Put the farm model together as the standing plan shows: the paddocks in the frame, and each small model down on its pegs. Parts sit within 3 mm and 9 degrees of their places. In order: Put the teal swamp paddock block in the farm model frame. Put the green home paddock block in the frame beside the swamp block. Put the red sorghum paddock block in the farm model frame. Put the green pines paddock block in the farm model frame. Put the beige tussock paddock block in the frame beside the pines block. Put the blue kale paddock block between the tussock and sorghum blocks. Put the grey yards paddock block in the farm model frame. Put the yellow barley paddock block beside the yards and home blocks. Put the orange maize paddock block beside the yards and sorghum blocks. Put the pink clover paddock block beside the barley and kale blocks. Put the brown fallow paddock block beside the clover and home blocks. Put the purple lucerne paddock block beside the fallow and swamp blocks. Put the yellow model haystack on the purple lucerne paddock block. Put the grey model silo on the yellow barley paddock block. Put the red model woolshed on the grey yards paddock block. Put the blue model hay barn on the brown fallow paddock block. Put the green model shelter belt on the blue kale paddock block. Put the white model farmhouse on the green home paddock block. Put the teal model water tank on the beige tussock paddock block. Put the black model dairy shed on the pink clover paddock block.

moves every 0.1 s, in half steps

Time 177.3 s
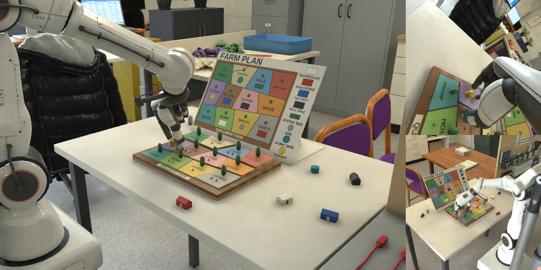C521 R476608529519597514456496590038t521524676i521606678m509562605r486558592l470556583e400506446

Rt502499501i500496500
Rt502500501
Rt502500501
Rt502501501
Rt502502501
Rt502502501
Rt502503500
R499502499t502503500
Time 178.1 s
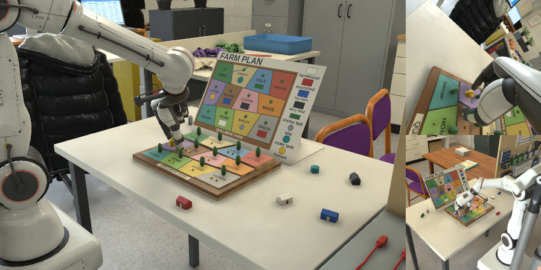C521 R476608529520597514456496590034t521527677i521603678m509562605r486558594l470556584e400506445

R499494499t502504500
R500482500
R500468500t500502499
R499462499t499500499
R501460513500504500500
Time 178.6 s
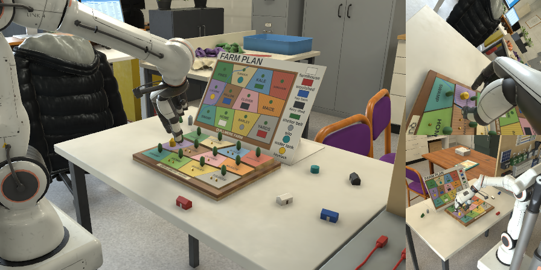C521 R476601529519597514457495590031t522530677i521603678m509562605r486558594l470556584e398506444

R505460540500512497500
R508468565499518496500t499500500
R509484586500524494500
R510496596501528493500
R510498599501530493500
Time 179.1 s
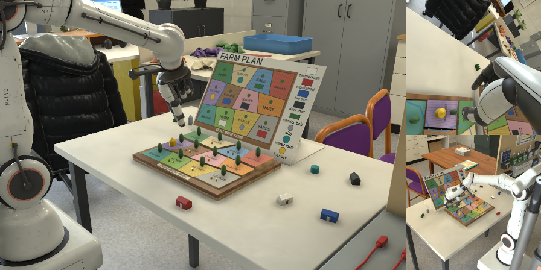C521 R479596550525597507477499597031t521530677i521603678m509562605r486558594l470556584e401506447

R510498599501530493500
R512498601503530492500
R512498601503528492500
R510498596503526492500
R510498593503526492500
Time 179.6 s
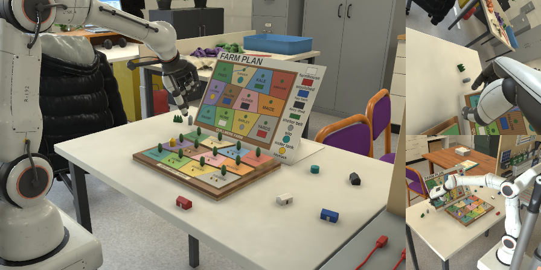C521 R483596577531595498504501600031t521530677i521603678m509562605r486558594l470556584e409508460

R510498593503526492500
R510502593500526492500
R509516581500522492500
R508526565501518493500
R505530537503510494500
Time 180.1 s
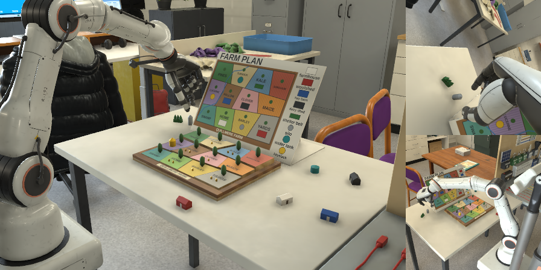C521 R486601598534593489525502597031t521530677i521603678m509562605r486558594l470556584e416515479

R503526511
R501516499
hold
hold
hold
hold
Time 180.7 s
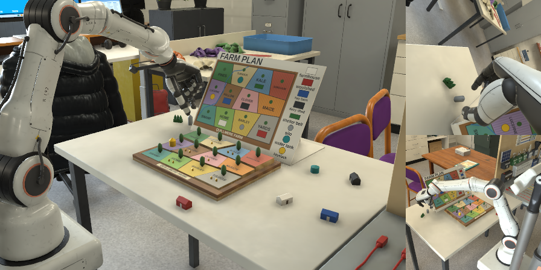C521 R486604599535593490525500597031t521530677i521603678m509562605r486558594l470556584e416516481

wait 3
Rt500504500i500497500
Rt500505500i500495500
hold
Rt500504500i500495500
Rt500504500i500495500
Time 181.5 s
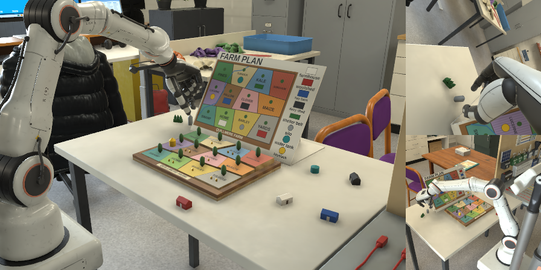C521 R486604599535593490525500597023t522535677i521598678m509562605r486558594l470556584e416516481

hold
Rt500504499i500495499r500500499
Rt500499500i500499500r500499500
R501502496t500502499i500497499
R501514496500502500500t500510498i501490498m500500497r500500497l500500497
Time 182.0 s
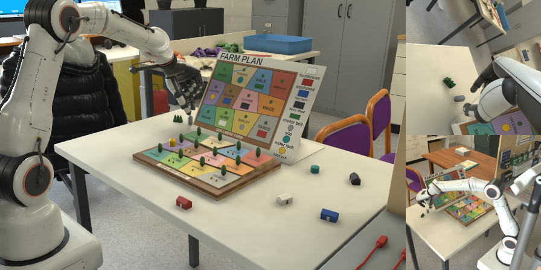C521 R486604598535593490526500597016t522539676i522593677m509562605r486557593l470556584e416516481

R499528496t501518496i502483495m500499495r500500496l501500496
R497536497t499496501i499504501m499500499r500500499l501500500
R500532497t499491503m499500503r500500503l500500503
R500526497t499489503r500500503l500500503
R500518497m500500502r500500502
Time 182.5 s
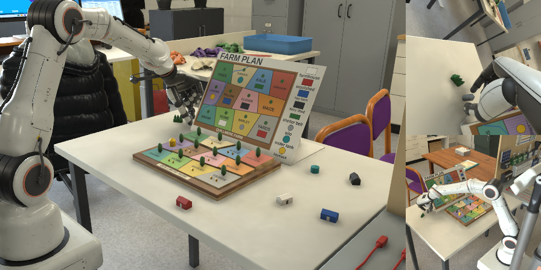C521 R486613598535593490526501596017t521539677i522593678m509562605r486557593l470556584e417517483

R500508497m500500501
R500502497
hold
hold
Rt500505500i500497500
Rt501506500i501496500m499500500
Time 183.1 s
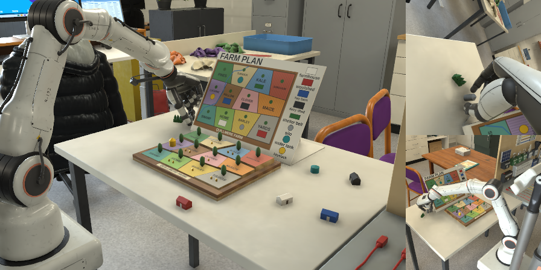C521 R486614598535593490526500597014t521542677i522593678m509562605r486557594l470556584e417517483

Rt500506500i501496500
Rt500505500i501496500
Rt500505500i501496500
Rt500505500i500496500
Rt500505500i500496500
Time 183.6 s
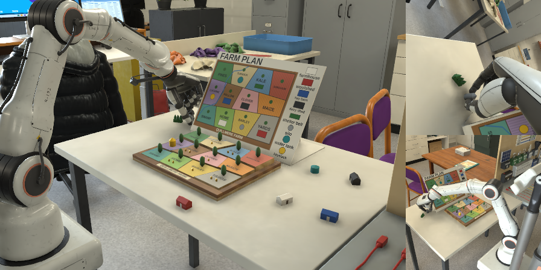C521 R486614598535593490526500597003t521549677i523587678m508562605r486557594l470556584e417517483

Rt500505500i500496500
Rt500502499i500498499
Rt500506498i500494498m500500497r500501497l500500498
Rt501509497i500491497m501500495r500500496l501500496
Rt501510497r500500496
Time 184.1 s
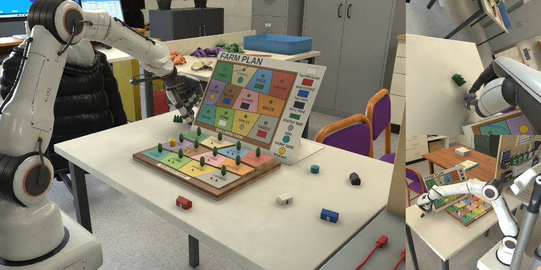C521 R486614598535593490526500597001t521551677i522585678m509562602r486557591l470556582e417517483

R500490497t501511497i501491498m501500495r500500496l501501496
R500468497m500500496r500500496l501501496
R499442496t501510497m500500496r500501496
R499418490501504501500i501490497m500500496r500501496l500501497
R500412475501512501500m500500496r499501496l500501497
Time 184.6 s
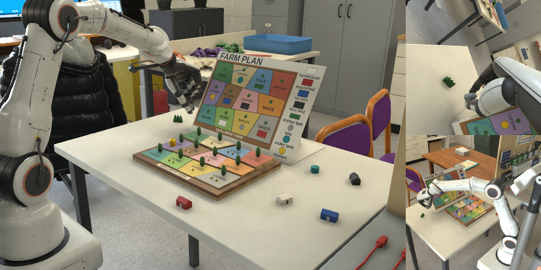C521 R486600597535593490529500596001t521551677i522586678m509562596r486558584l470558576e416515480

R505434442499526501500m500500496r499501496l500501497
R505464417499538501500m500500496r499501497l500501497
R507486404499544501500m500500496r500502498l500501498
R507496398497548500500
R508500397496548499500m500501498r500502498
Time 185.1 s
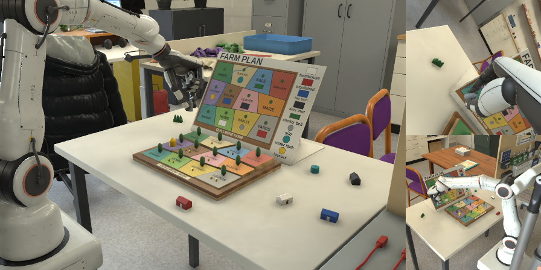C521 R487594573527594479562499578001t521551677i522585678m509563590r486559581l469559573e409510467

R507500398496548499500
R507500398496548499500
R508500397496548499500
R510500398496546501500
R508500397496546501500
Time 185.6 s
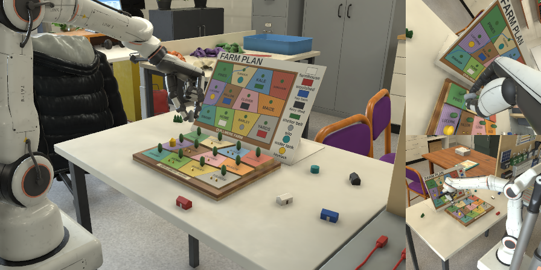C521 R489593545516594470590499544002t521551677i522585678m509564589r486560580l469559573e405507457

R510500395494548500500
R508500397494548500500
R510502395496548501500
R510500395496548501500
R510502395494546500500
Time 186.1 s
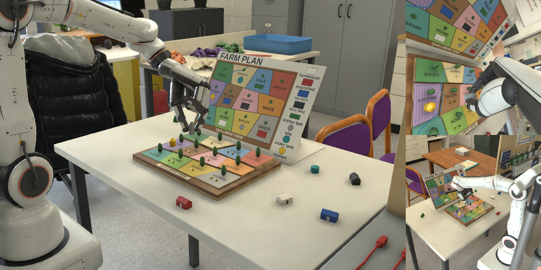C521 R491593517500594466600500501002t521551677i522585678m509564589r486560580l469559573e402506450

R510500395494546500500
R510502393496548501500
R510510401497544500500
R506530421496536499500
R505546445494526500500t500509497i502490497r499501499
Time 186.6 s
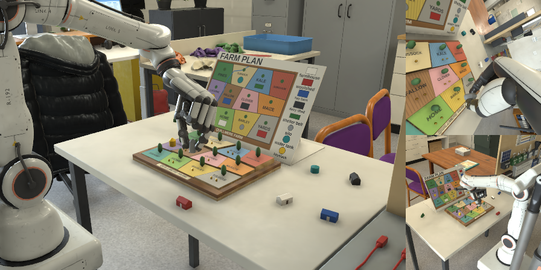C521 R492597492487594468593500464002t521551677i522585678m509564589r486560580l469559573e400506447

R503546472
R502534490
R499516499
hold
hold
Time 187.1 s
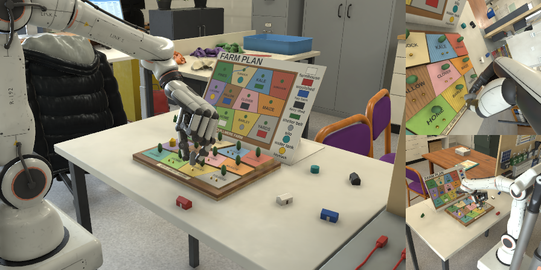C521 R493603490486593467592500461002t520551676i523585678m509564589r485561579l469559572e402506449

R501500499500502500500
hold
R499502499499500499500
R496510501497500491500
R494516503494500489500
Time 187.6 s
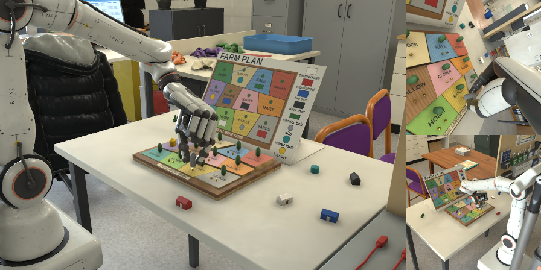C521 R493605490490593465592496460002t520551676i523585678m509564589r485561579l469559572e402506449

R497514503496500493500
R500508500
R500506497
R499506499
R500506500
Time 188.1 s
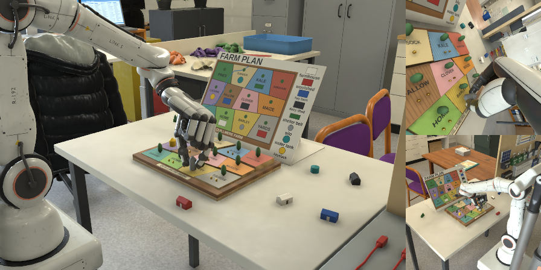C521 R492608490491593464592493461002t520551676i523585678m509564589r485561579l469559572e403506450

R500506500
hold
hold
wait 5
R500500500t501506498i500494498
R500502500t500501500i500499500
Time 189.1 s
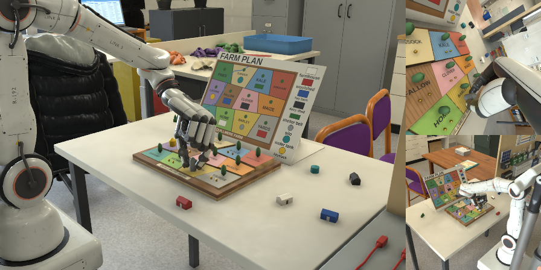C521 R492608490491593464592493460002t520551676i523585678m509564589r485561579l469559572e404506451

Rt500499500i500501500l500500501
R499500499t500499500i500501500l500500501
Rt500498500i500502500l501500500
Rt500498500i500502500l501500500
R499496499t501492500i500507500m500500503r500499502l501499502
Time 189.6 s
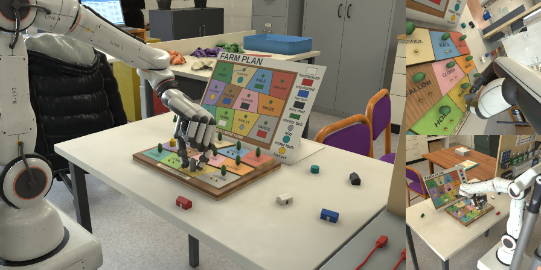C521 R492609490491593464592493460007t520548677i522588678m509564589r485561579l469559573e404506451

R499490499t501487500i499511500m500496506r501495505l500499502
R500478500t501485500i499513500m500498509r500497508l501497507
R501464499i499508500m500500505r500499505l501499504
R501454499m499501509r500500504l502497505
R499454493r500500503l501498504
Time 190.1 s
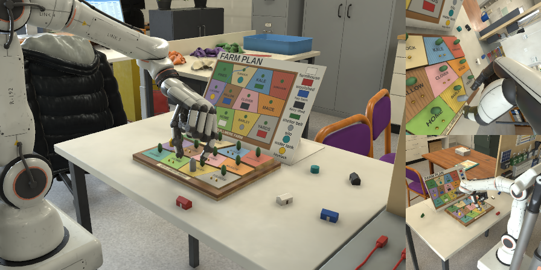C521 R492600490492593464592493461028t521532677i521602678m509561602r486557588l470555580e402506448

R498462466504508499500m500500503r500500503
R494468433510518499500m500501502r500500503l500500502
R491482408514524497500r500500503l500501502
R490492395516528496500r500500503
R490500390514530494500m500500501l501501502
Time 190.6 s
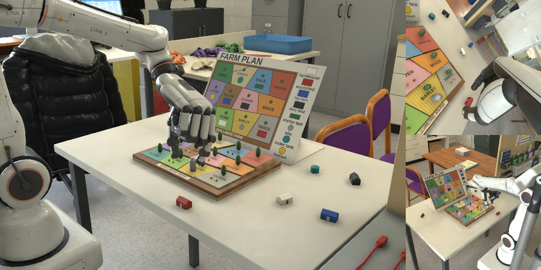C521 R490595469488597478582497443029t521531677i521602678m509562605r486557593l469555584e390507438

R488506394511528494500
R491528416509522494500
R494550442504516496500
R497554469501510499500
R499544490
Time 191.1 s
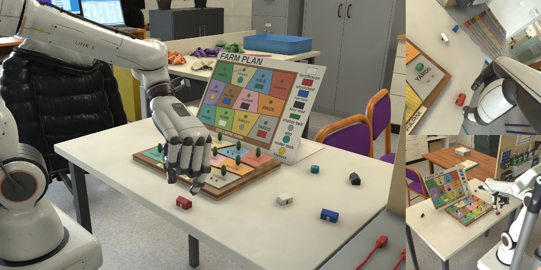C521 R489605453488599488572501430029t521531677i521602678m509562605r486557593l470556585e381508436

R499524499
hold
hold
R501516501499500499500
R503532500
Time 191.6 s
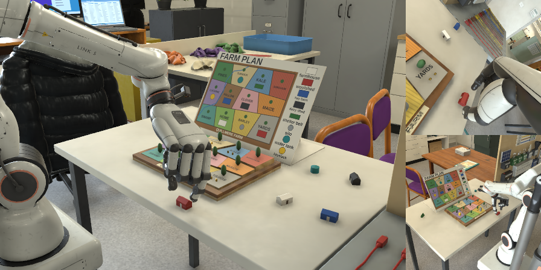C521 R489609453488598487572499430029t521531677i521602678m509562605r486557593l470556585e383508436

R503534500
R500524500
R500512500
R500504500
hold
hold
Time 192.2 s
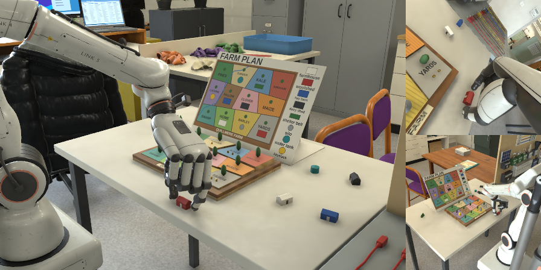C521 R489614453489598487572499430029t521531677i521602678m509562605r486557593l470556585e385507438

Rt501503500i500496500
Rt501505500i500494500
Rt500505500i500494500
Rt500504500i500493499
Rt500504500i500493499
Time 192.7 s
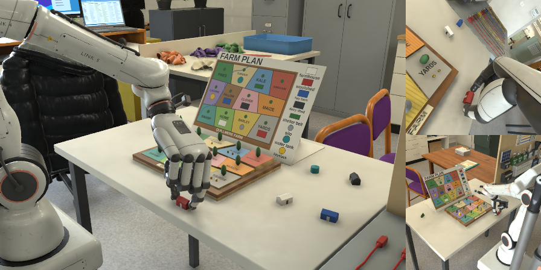C521 R489614453489598487572499430019t521537677i522594678m509562605r486557593l470556585e385507438

Rt500504500i500494500
Rt500504500
Rt500501500i500499500
Rt500504499i500496498m500500499r500500499l500500498
Rt501508498i501492497m500499495r500500496l500500496
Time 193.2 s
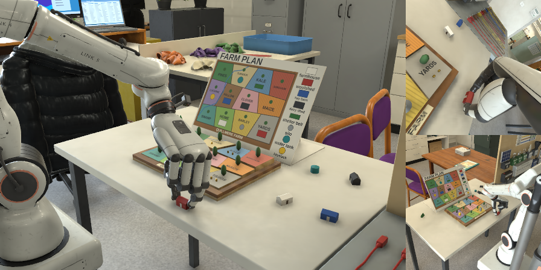C521 R489614453489598487572499430016t522539677i522591678m509562605r486557593l470556584e385507438

R500496500t501509498i501491498l501500496
R500478500t500510498m500500495r500500496l501501496
R500456500i501491498m500500495r500500496l501501496
R503432503r500501496
R510420513t501509498m500500496r500501496l500501497
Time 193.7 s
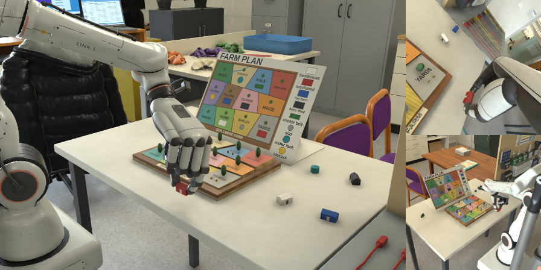C521 R489602454489599487572499430014t521540677i522590678m509561596r486557586l470557578e382508436

R529436536m500500496r500501496l500501497
R547462557
R560484570499502501500m500500496r500501496l500501497
R561500571
R553520563m500501497r499502498l500501498
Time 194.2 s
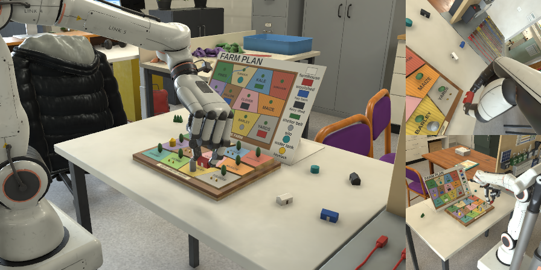C521 R503595470489598486571498429015t521540677i522590678m510562591r486559581l469559573e397506443

R538536547
R520540526m500502499r499502499
R507534507501500499500
R500520500
hold
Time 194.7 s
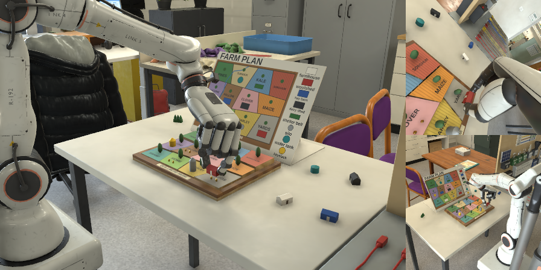C521 R507604475488598486571498429016t521540677i522590678m510564589r486560580l469559573e406506449

hold
hold
R500506497503504500500
R501512496506506500500
R501512496
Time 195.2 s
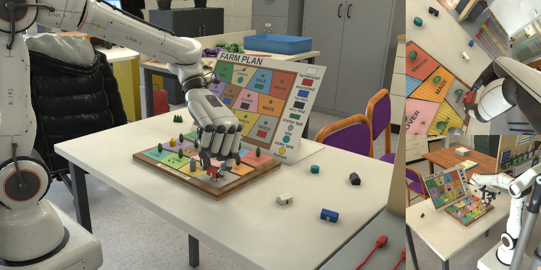C521 R507605475488599489569500427016t521540677i522590678m510564589r486560580l469559573e406506449

R500508497
R499506499
R500506500
R500506500
R499506499
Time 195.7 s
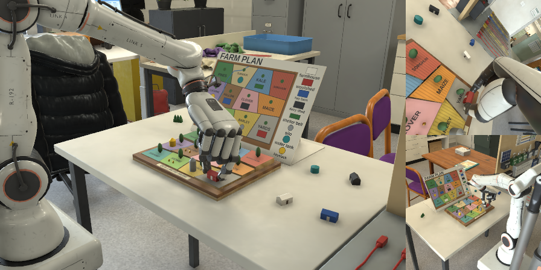C521 R507607475488599489569500428016t521540677i522590678m510564589r486560580l469559573e407507450

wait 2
R500498500
hold
Rt501507498i501493498
R500502500t500502500i500498500
Rt500499500i500501500
